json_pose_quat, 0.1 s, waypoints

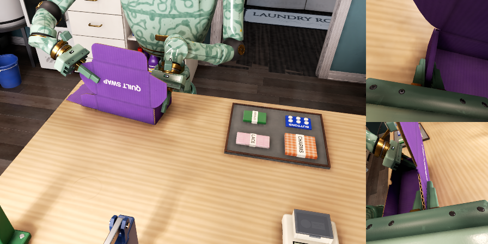R 518 -122 1013, 16 85 -50, 99 -17 3, 2. L 498 80 908, 65 -11 -75, -17 -99 -1, 9. Base. Camera 1378 324 1588, -76 -15 -63, -20 98 1
{"right": {"position": [0.518, -0.122, 1.013], "rotation": [0.312, -0.657, -0.565, -0.389], "gripper": 0.002}, "left": {"position": [0.498, 0.080, 0.908], "rotation": [0.027, 0.933, -0.081, 0.350], "gripper": 0.009}, "base": [0.000, 0.000, 0.000]}

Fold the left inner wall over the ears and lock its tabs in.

{"right": {"position": [0.520, -0.122, 1.012], "rotation": [0.313, -0.657, -0.566, -0.388], "gripper": 0.000}, "left": {"position": [0.499, 0.080, 0.896], "rotation": [0.025, 0.934, -0.072, 0.349]}}
